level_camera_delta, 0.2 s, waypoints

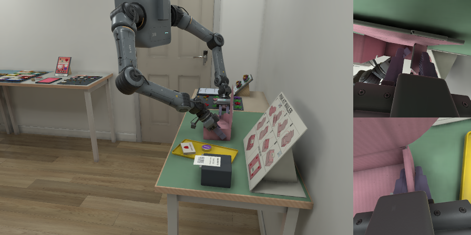R 230 577 1193, 67 73 -12, -16 0 -99, 13. L 277 571 1447, -15 47 -87, 99 0 -17, 30. Base. Camera 605, 0 37 93, 100 1 0

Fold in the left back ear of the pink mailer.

R500502499500500498494 L477506477501502500499 B500500500
